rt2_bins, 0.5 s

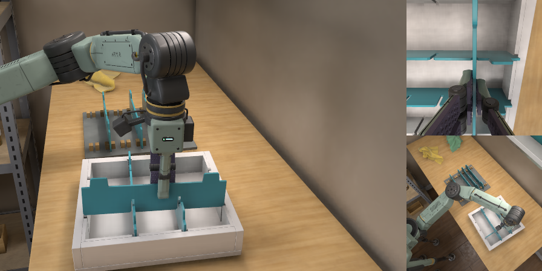R 617 -406 958, -3 1 -100, -34 -94 0, 3. Camera 348 -966 1379, 47 76 -45, 86 -51 4

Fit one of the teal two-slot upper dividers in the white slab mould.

0 127 128 111 126 122 128 255
